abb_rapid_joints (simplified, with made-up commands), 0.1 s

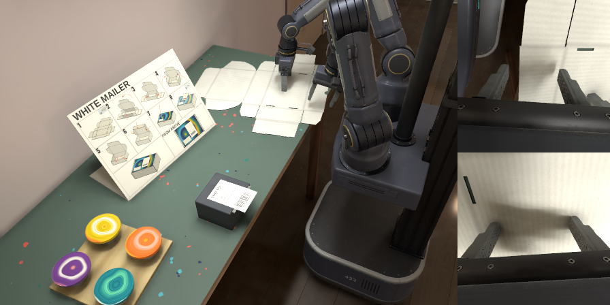R joints -11 31 9 104 -29 56 25, 437 -107 15, 1 0 -100, -23 97 0, 100. L joints -48 25 14 126 -40 51 13, 264 -12 32, 26 6 -96, 94 21 26, 70. Torso joints 357. Base. Camera -63 1113 872, 41 -61 -68, -87 -48 -9
T_ROB_R: MoveAbsJ [-11.4,31.1,9.4,103.9,-29.2,55.6,25.1], v10, fine, tool0;
T_ROB_R: g_MoveTo 100.0;
T_ROB_L: MoveAbsJ [-48.4,25.3,13.5,126.4,-40.4,50.5,13.1], v10, fine, tool0;
T_ROB_L: g_MoveTo 70.0;
Set_torso [357.3];
Set_base [0.0,0.0,0.0];

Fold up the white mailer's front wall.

T_ROB_R: MoveAbsJ [-11.2,32.1,9.0,104.5,-29.7,54.4,25.3], v60, fine, tool0;
T_ROB_L: MoveAbsJ [-48.0,26.0,13.1,126.4,-41.0,49.8,13.0], v30, fine, tool0;
Set_torso [356.2];
